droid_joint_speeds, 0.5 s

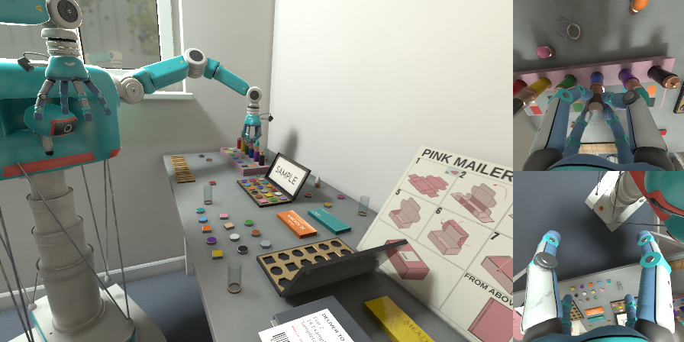R joints 111 26 -63 105 112 -95 16, 287 23 307, 0 0 -100, 0 100 0, 126, tips 0 -73 123, 72 0 123, 0 72 123, -72 0 123. L joints 2 114 -44 71 -50 64 -29, 237 757 121, -4 0 -100, 99 17 -4, 19, tips 0 14 121, 19 0 121, 0 -18 122, -13 0 121. Torso joints 387. Base. Camera 1032 -212 402, -58 74 -33, 78 63 4

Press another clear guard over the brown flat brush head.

[0.00, 0.01, 0.00, 0.01, 0.00, 0.00, 0.00, 0.00, 0.000, 0.000, 0.000, 0.000, 0.000, 0.000, 0.000, 0.000, 0.000, 0.000, 0.000, 0.000, 0.00, 0.07, 0.00, 0.01, 0.03, 0.00, -0.01, 0.97, 0.000, 0.000, 0.000, 0.000, 0.000, 0.000, 0.000, 0.000, 0.000, 0.000, 0.000, 0.000, 0.000, 0.000, 0.000, 0.000]
